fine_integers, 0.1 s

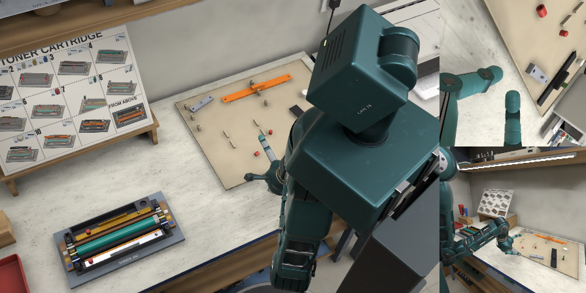R 300 -219 53, 43 -51 -74, 13 -78 61, 87, tips 0 -22 153, 98 57 135, -18 10 152. Base. Camera -147 478 1252, 42 -42 -80, -68 -73 3
29973,-21943,5251,24458,3463,5042,8720,0,-2162,15251,9794,5655,13480,-1817,1049,15203,0,0,0

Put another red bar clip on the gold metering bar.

30891,-20047,5279,25947,573,6009,8724,0,-2158,15248,9895,5766,13350,-1818,1065,15200,-2,0,1
